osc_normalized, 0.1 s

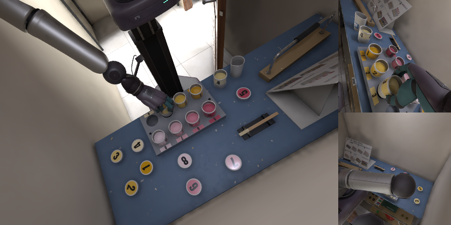R 371 -109 99, 0 0 -100, 78 63 0, 47, tips 15 15 124, 24 77 126, 6 77 125, -10 42 56, -22 42 51. Base. Camera 733 -88 697, -47 -2 -88, 43 87 -25

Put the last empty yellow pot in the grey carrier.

[0.000, -0.002, -0.014, 0.000, 0.000, 0.000, 0.31, 0.000, 0.000, 0.000, 0.000, 0.000, 0.000, 0.000, 0.000, 0.000, 0.000, 0.000, 0.000, 0.000, 0.000, 0.000, 0.000, 0.000, 0.000]
